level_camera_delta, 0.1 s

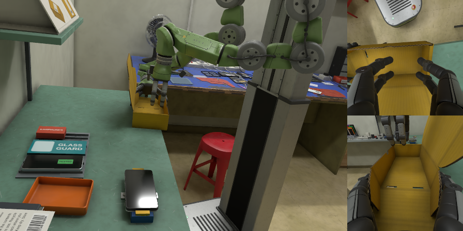R -51 467 1270, 16 30 -94, -99 0 -17, 126, tips 18 -76 146, 18 74 146, -18 73 146, -18 -74 146. L -11 400 1118, -4 100 0, 0 0 -100, 51, tips 19 33 146, 18 -34 147, -18 -34 147, -18 34 147. Base. Camera 1336, 5 38 92, 99 -13 0

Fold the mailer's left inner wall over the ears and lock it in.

R500500500t500501501i500498501m500500500r500500500 L474534505501490497499t500500500i500500500 B500500500
